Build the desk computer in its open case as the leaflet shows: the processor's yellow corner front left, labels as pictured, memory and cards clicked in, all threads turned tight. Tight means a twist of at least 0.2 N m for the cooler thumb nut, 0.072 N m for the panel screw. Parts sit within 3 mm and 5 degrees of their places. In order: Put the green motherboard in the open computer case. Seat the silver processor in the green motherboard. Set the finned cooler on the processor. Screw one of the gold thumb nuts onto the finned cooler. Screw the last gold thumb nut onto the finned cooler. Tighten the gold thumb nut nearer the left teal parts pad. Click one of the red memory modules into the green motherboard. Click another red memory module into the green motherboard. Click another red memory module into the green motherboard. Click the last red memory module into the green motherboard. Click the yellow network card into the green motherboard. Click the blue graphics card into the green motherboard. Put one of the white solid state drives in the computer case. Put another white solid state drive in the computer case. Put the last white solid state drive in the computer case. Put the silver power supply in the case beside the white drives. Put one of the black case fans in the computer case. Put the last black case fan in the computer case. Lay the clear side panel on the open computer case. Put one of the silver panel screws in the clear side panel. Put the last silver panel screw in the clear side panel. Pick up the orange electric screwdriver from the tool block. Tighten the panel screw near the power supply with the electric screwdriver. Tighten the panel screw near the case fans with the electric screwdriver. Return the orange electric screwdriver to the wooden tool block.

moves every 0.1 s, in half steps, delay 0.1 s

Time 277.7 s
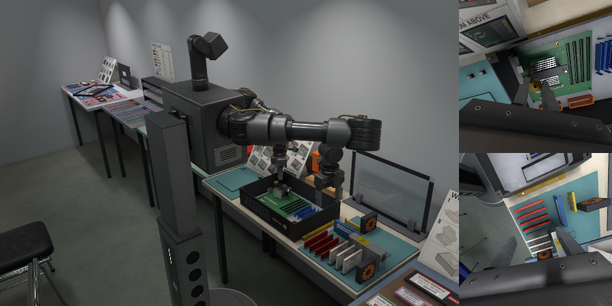C525 R581713570500600500590500544080e591619516 L549742669500600500522500402024e512651706

L527518448501462498500
L512510479
L503504495498494499500
hold
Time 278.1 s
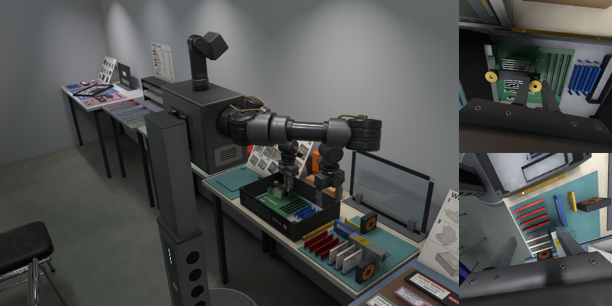C525 R581713570500600500590500544080e591619516 L554745659500600500544500410024e515654698

hold
hold
L500506500
L500512500
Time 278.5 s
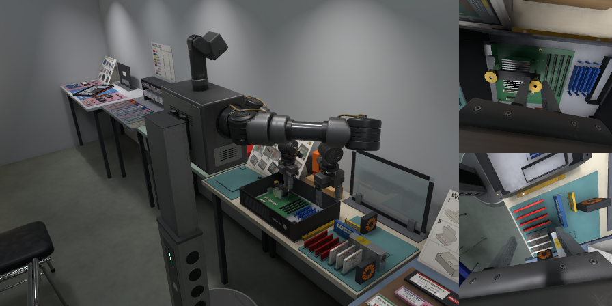C525 R581713570500600500590500544080e591619516 L554745659500600500545500411024e514654699

L499514502
L499510502
L500506500
L500504500
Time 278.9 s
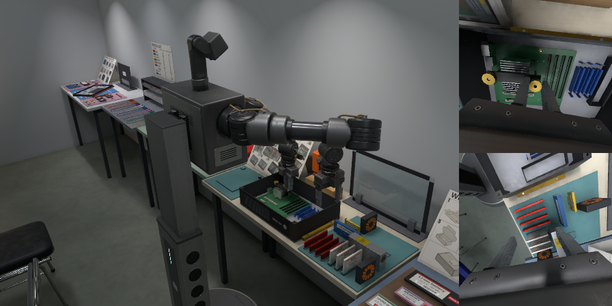C525 R581713570500600500590500544080e591619516 L554748659500600500545500410024e514656698

hold
hold
hold
L499504502
L500508500
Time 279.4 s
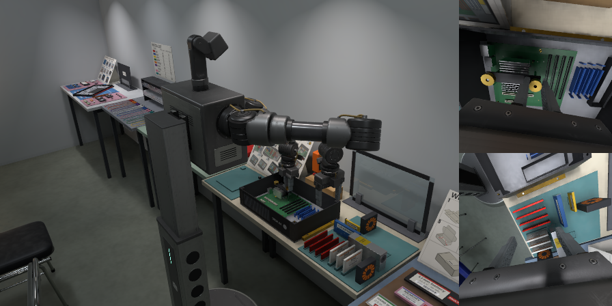C525 R581713570500600500590500544080e591619516 L554748659500600500545500410024e514656698

L498506499
hold
hold
L498500499500548500500e509482497
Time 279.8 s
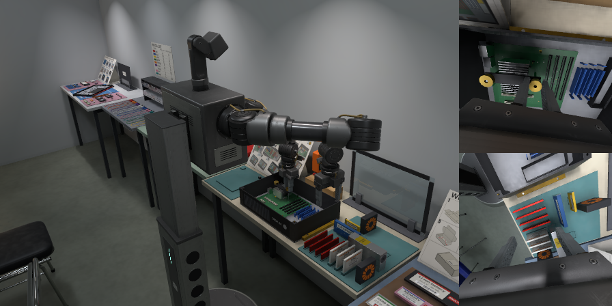C525 R581713570500600500590500544080e591619516 L554749659500600500545500411024e514657698

L498500499500596500500
L497500501500620500500
L499500502502622501500e514464493
L499500502502622501500
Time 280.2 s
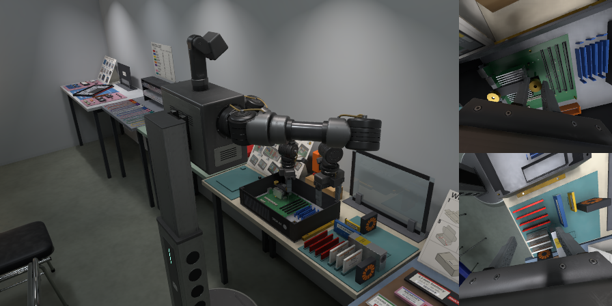C525 R581713570500600500590500544080e591619516 L554749659500600500482500402024e517650697

L499500502500624500500
L498500503500622500500e515462488
L499500504501622498500e510476492
L499500504503624499500e507486493
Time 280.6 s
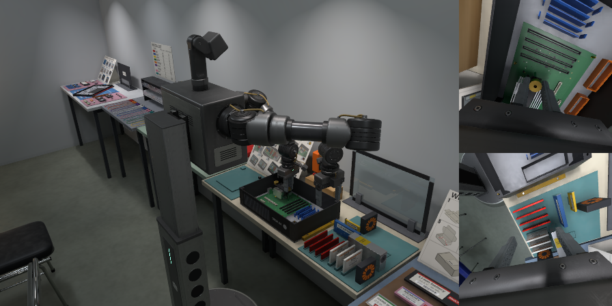C525 R581713570500600500590500544080e591619516 L554749659500600499419500441024e519645695

L499500504503622499500e502496497
L501500506501622498500e504496498
L502498504500624500500e500498500
L502498504500622500500e499502502
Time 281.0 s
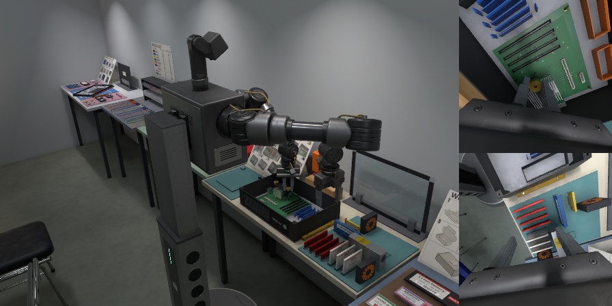C525 R581713570500600500590500544080e591619516 L554749659500600500403500524024e520643694

L502498504501622498500e499500502
L502498504501622498500e499500502
L503498502501624498500e500498500
L503498502500622500500e500498500
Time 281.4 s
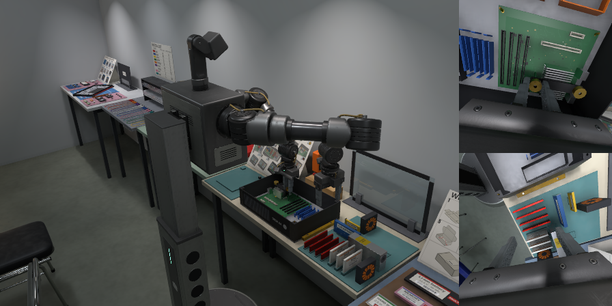C525 R581713570500600500590500544080e591619516 L554749659500600500456500590024e520643694

L503498502500622500500e500498500
L503498502498622499500e502500501
L504498501498622499500e502498501
L503498499498622499500e502498501
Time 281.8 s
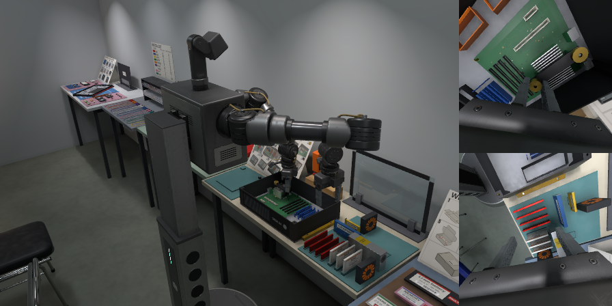C525 R581713570500600500590500544080e591620516 L554750659499600500549500587024e520643694

L503498499498622499500e498502503
L503498499498624499500e498500503
L503498499500624500500e501496498
L501498498500622500500e501496498
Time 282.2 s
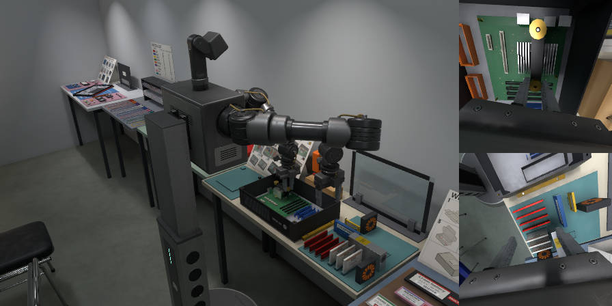C525 R581713570500600500590500544080e591619516 L554750660500600500596500529024e520643694

L501498498500614500500
L501498498500576500500
L500498500500532500500
hold
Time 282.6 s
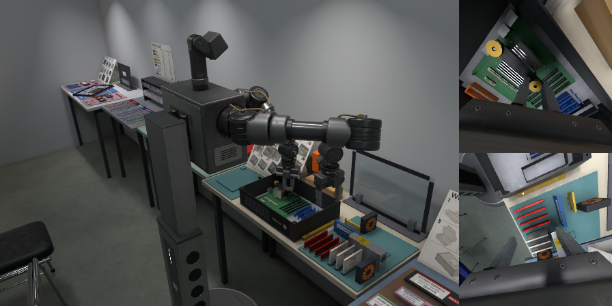C525 R581713570500600500590500544080e591619516 L554750659500600500589500455024e521641693

hold
L500498500500452500510
L500498500500404500509
L500498500500380500500
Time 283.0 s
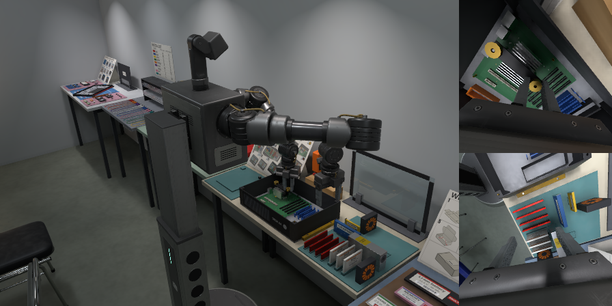C525 R581713570500600500590500544080e591619516 L554750659500600500597500474024e520644694

L497500501500378500500
L498502499500380500500
L500500500500380500500
L500500500500380500500
